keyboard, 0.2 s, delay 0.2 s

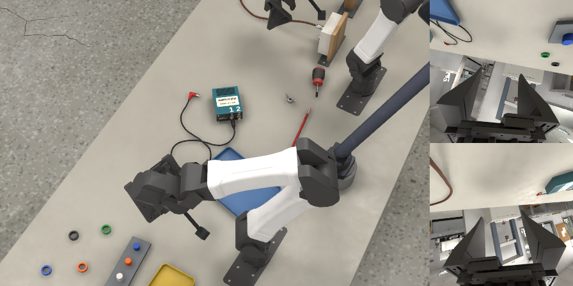R 149 1414 1434, -73 68 -8, 5 -6 -100, 75. L -132 1413 851, -41 65 64, -77 12 -62, 75. Camera 1524, 0 82 58, 100 0 0

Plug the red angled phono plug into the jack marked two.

R> f1 s2 i1 q2 L> d2 f1 w8 e1
